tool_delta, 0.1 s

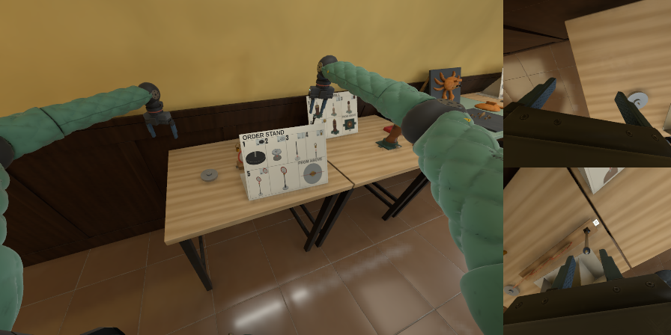R 348 347 887, 0 100 0, 100 0 -7, 45. L -452 433 777, 0 100 0, 99 0 -10, 110. Camera 616, 0 64 77, 100 0 0

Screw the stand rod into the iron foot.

R500499507500500500500 L500500500
